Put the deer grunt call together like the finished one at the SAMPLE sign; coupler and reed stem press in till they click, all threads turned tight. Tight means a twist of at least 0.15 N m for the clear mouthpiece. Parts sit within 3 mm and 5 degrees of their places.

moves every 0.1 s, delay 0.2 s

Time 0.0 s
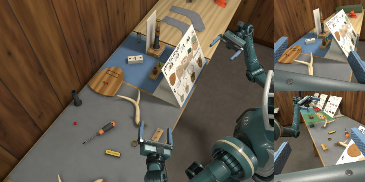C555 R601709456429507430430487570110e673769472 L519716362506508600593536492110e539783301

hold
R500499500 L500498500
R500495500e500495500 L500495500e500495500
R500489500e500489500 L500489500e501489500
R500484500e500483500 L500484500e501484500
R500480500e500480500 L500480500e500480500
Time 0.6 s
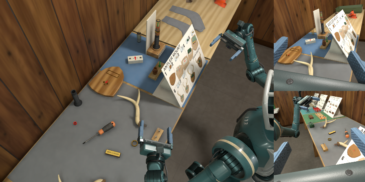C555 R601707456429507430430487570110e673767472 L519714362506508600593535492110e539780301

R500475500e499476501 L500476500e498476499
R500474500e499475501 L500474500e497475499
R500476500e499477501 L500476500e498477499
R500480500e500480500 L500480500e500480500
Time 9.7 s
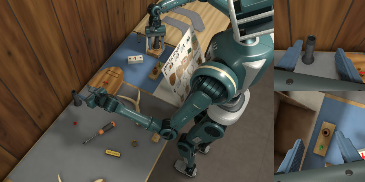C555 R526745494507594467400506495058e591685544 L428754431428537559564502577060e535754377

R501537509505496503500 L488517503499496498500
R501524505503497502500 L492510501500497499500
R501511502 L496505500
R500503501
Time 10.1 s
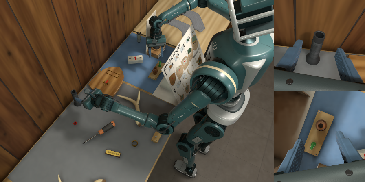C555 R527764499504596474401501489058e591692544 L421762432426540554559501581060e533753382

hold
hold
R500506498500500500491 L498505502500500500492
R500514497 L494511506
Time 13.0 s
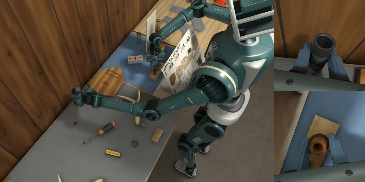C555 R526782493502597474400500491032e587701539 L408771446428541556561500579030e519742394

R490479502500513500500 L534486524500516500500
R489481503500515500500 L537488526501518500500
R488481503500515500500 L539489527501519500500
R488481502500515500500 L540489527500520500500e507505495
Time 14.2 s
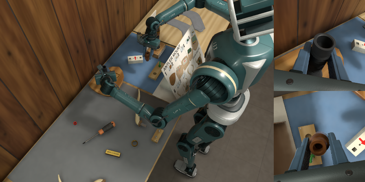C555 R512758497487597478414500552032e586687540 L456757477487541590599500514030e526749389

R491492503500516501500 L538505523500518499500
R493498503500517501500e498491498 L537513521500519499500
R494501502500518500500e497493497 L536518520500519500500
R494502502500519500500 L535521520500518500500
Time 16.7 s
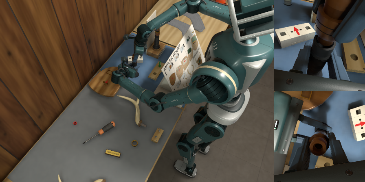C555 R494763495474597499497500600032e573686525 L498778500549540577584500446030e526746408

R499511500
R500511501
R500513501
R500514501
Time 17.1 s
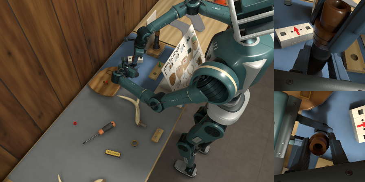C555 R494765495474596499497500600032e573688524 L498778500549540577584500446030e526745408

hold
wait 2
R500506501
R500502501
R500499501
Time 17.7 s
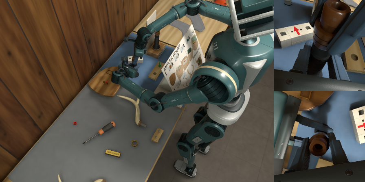C555 R494766495473596499497500600032e573688525 L498778500549540577584500447030e526746408

R501497500
R501496500
hold
R500496500500500500500
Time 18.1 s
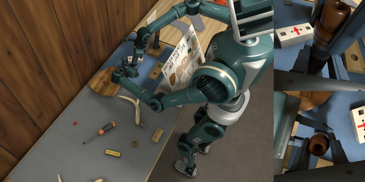C555 R494766495474596499497500600032e573688525 L498778500549540577584500446030e526746408

R500497500
hold
R500500500500500500500
hold
hold
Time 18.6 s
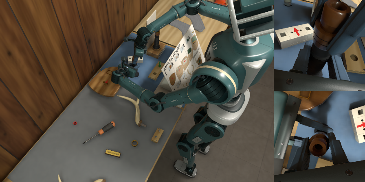C555 R494766495474596500497500600032e573688525 L498777500549540577584500446030e526746408

hold
R500500500
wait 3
R500500500500500500516
hold
hold
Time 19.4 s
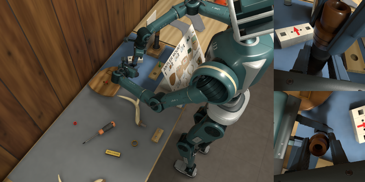C555 R494766495474596500497500600033e573688524 L498778500549540577584500446030e526746408

hold
hold
R500496500
R500488500
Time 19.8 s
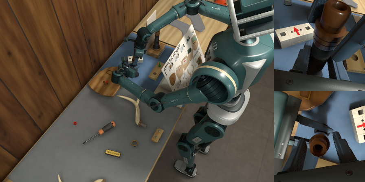C555 R494766495474596500497500600048e573688524 L498778500549540577584500446030e526746408

R501478500
R502470500500499500488
R506472501502497502500
R511482502504493505500
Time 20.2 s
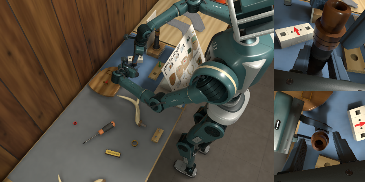C555 R494757495473596500497499600048e574683526 L498778500549540577584500446030e526746408

R516493502506490508500
R520501502508488509500
R521506503508486509500
R520508504507485509500
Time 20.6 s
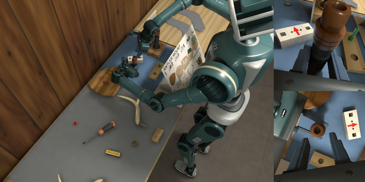C555 R501753496463593504484490598036e580676533 L498778500549540577584500446030e526746408

R518510506506484507500
R515511509506483504500
R513512511505483502500e515499513
R512513512504482502500
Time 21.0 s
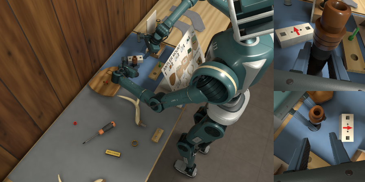C555 R510757499452588502460477588036e588676540 L498778500549540577584500446030e526746408

R511512513504481502500
R512513513505482501500
R513512512504482500500
R513512511503482499500
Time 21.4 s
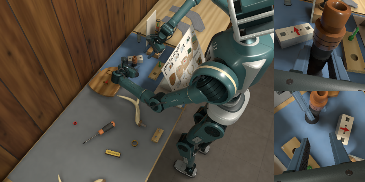C555 R514762503451587495440471575036e594676545 L498778500549540577584500446030e526746408

R515510510502483496500e513504509
R517509508501483493500
R519509507500484490500
R520509507500484489500
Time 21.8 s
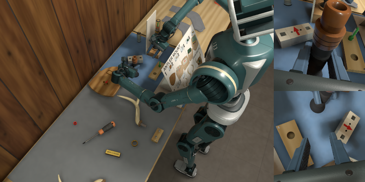C555 R521766508458590485422472556036e599678549 L498778500549540577584500446030e526746408

R520508506499484489500
R520507506499483489500
R519507507499484489500
R518507507500485489500
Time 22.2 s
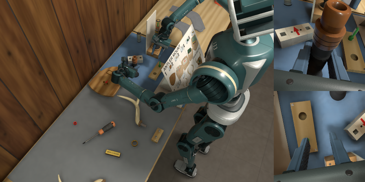C555 R530770511477595477408486536036e602680550 L498778500549540577584500446030e526746408

R515505506500488491500
R510503503499492494500
R505502502500495497500
R502501501500498499500
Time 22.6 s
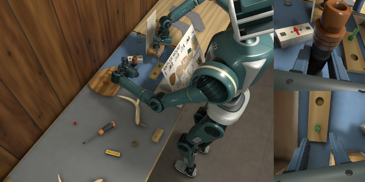C555 R536772513494596474402499519036e602683551 L498778500549540577584500446030e526746408

hold
hold
R499501500500500500489
R499505499
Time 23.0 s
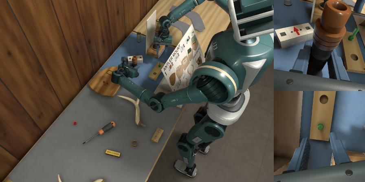C555 R537772513495596474401500517036e602684551 L498778500549540577584500446030e526746408

R499510497
R498517496
R498523494
R498525494
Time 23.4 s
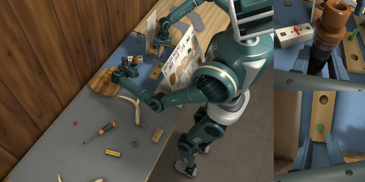C555 R536776512496596474401500517025e600686550 L498778500549540577584500446030e526746408

R498524494
R498522495
R499520495
R499515496
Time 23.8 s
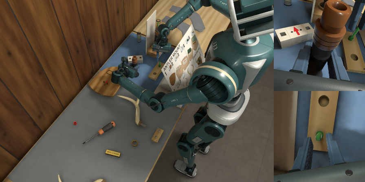C555 R535788509496596474401500517025e597692547 L498778500549540577584500446030e526746408

R500509497
R499504499
hold
R500500500
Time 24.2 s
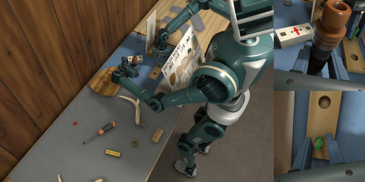C555 R535791508496596474401500517025e595695546 L498778500549540577584500446030e526746408

R500500500501500500475
hold
R500500500500500500500
hold
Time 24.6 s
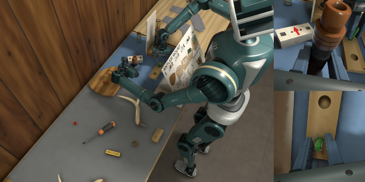C555 R535791508495597474401500517014e595695546 L498778500549540577584500446030e526746408

hold
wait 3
R500495500
R499488500e499491501
R497478499500502500500e500484502
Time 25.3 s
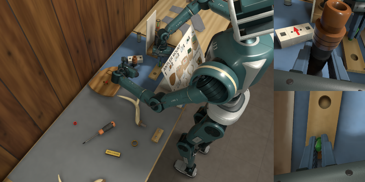C555 R536790508495596474401500517009e595695546 L498778500549540577584500446030e526746408

R494471497500505500500e501480502
R487466495500509500500e498480500
R480465492500514500500e493478495
R476464489500517500500
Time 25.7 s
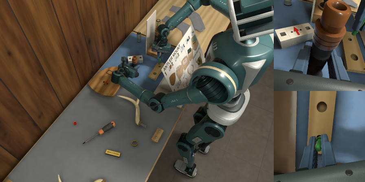C555 R532779507493597475403500524009e595687547 L498778500549540577584500446030e526746408

R474464489500519500500
R473464489499519500500
R473464489499519500500
R474464489500520500500
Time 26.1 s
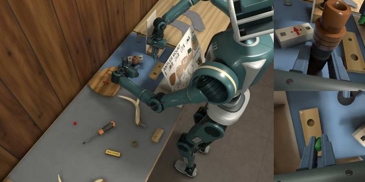C555 R522763503487596477413500550009e591677543 L498778500549540577584500446030e526746408

R474466489500520500500
R475470490500519500500
R476477492500519500500
R478488494500519500500
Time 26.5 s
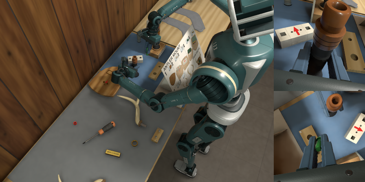C555 R510748498481596482431500573009e586669537 L498778500549540577584500446030e526746408

R480498496500520500500
R483503498500520501500e488494484
R484503498500519501500
R486503498500519500500
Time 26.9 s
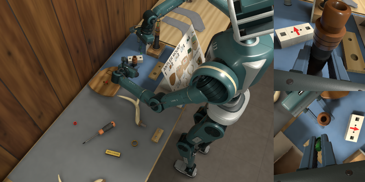C555 R502746496476596488456500590009e580666529 L498778500549540577584500446030e526746408

R487503499500520500500
R487502499500519500500
R488502499501517500500
R491502499501513500500
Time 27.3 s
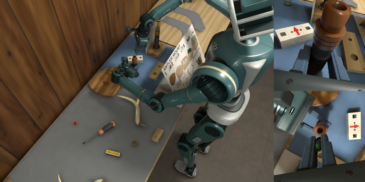C555 R496747495474596495483500599009e576665523 L498778500549540577584500446030e526746408

R494501500500508500500
R498501500500504500500
hold
hold
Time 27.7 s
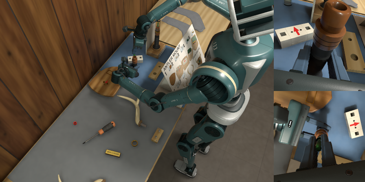C555 R493747495473596500497500600009e573665519 L498778500549540577584500446030e526746408

hold
R500503501
R500506501
R500509501
R499510500
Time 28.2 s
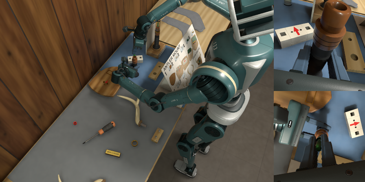C555 R493748495473596500497499600009e573666519 L498778500549540577584500446030e526746408

R499511500
R500512500
R500513500
R500511500
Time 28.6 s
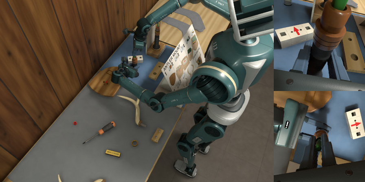C555 R493752495473596500497500600009e572669519 L498778500549540577584500446030e526746408

R500510500
R500512501
R500512501
hold
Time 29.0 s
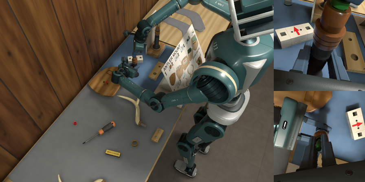C555 R493754495473596500497499600009e572669519 L498778500549540577584500446030e526745408

hold
R500507501
R500502500
R499499500
R499497500
hold
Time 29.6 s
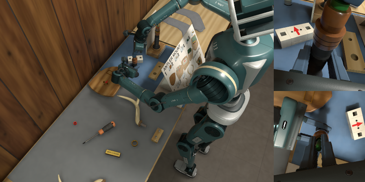C555 R493754495473596500497499600009e572669519 L498778500549540577584500446030e526746408

hold
R500500500
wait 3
R500500500500500500516
hold
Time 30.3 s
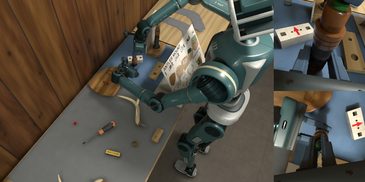C555 R493754495473596500497499600009e572669519 L498778500549540577584500446030e526746408

hold
hold
L500502499500500500516
hold
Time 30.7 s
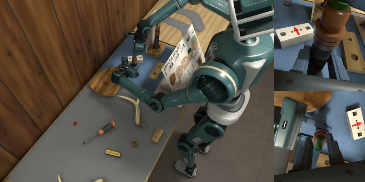C555 R493754495473596500497499600025e572669519 L498778500549540577584500446030e526746408

hold
hold
R500497500 L499499498
R500490500 L496497494
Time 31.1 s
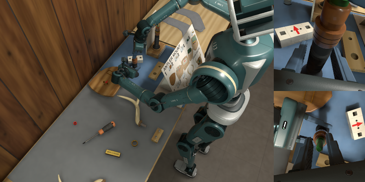C555 R493754495473596500497499600025e572669519 L498778500549540577584500446046e526746408

R500481501 L492494487
R500471501 L487489478499499499500
R500467502499500500500 L485487470498497499512
R500471507 L488488466496493499500
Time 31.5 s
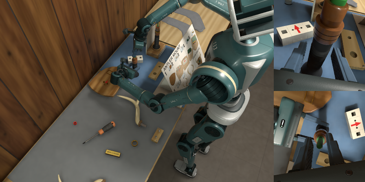C555 R493746495473596500497499600025e574665520 L495776494549541577585499447046e525746404

R501479511500500501500 L492491465494489498500
R500485514500500502500 L495493465492485497500e516514462
R500488515 L498495465492484497500
R500489516500499501500 L499496465492484497500
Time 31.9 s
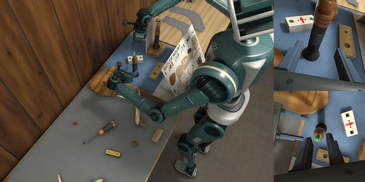C555 R493737499472596499497500600025e577661523 L491772481540545580591494458058e528750388

R500489516500499502500 L499495465491483497500
R500489516 L499495465491483497500
R500489516500500501500 L499495464491484497500
R500489515500500502500 L499496464491484497500e516499470
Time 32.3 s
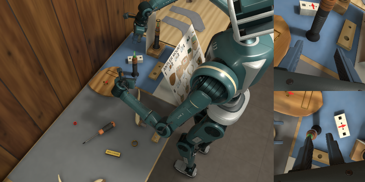C555 R493732506470595499496500600025e580659526 L490769466521555581598486484058e536753371

R500489516 L499496464492483497500
R501489516500500501500 L499495464492483497500
R500489516500500502500 L499495463491483497500
R500489515 L499496463491483497500
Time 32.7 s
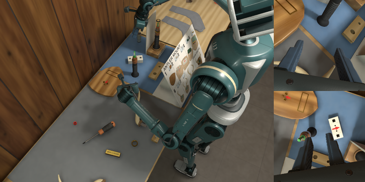C555 R494727513468595499496500600025e583658529 L490767450504564577598482510058e542752358

R500489515500499501500 L500496463491484497500e515495479
R500489515500499501500 L500497462491484497500
R500491513500500501500 L501500460491483497500
R500494510500500501500 L503506458491483497500
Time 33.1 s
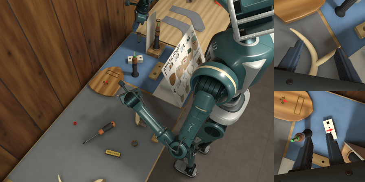C555 R494722519466594499495500600025e586658532 L489765434488574566591481537058e549749348

R500496506 L505512456491483498500
R500498503 L506517454491483498500
R500499502 L508519453491483497500e533498489
R500500502500500501500 L508520453491483497500
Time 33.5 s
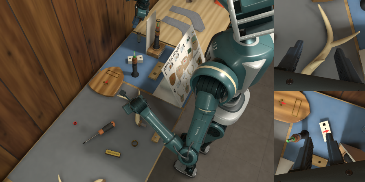C555 R494720523465594499495500600025e587658533 L491768415476582551578485561058e560746340

R500500502 L508521453491483497500
R500499502 L509520453492483497500
L509519453492483497500
R500499501 L509519454492484497500
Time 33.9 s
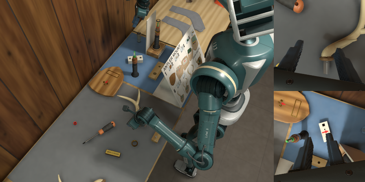C555 R494720524464593499495500600025e588658534 L494777395469589533558491581058e574745337

L508516460492486498500
R500500501 L506512472494490498500
R500500501 L503507484497494499500
L501503493
